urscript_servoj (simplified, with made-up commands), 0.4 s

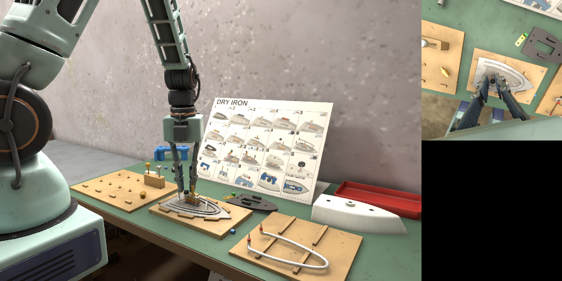R joints 18 25 28 123 -21 36 -8, 425 42 911, 0 0 -100, 54 -84 1, 18. Torso joints 369. Base. Camera -108 -480 1204, 75 62 -23, 63 -78 -2
servoj([0.3169, 0.4433, 0.4906, 2.1482, -0.3602, 0.6242, -0.1434])
rq_move(221)
set_torso([0.369])
set_base([0.000, 0.000, 0.0000])

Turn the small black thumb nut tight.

servoj([0.4805, 0.4880, 0.6932, 2.1628, -0.5120, 0.6574, -0.8601])
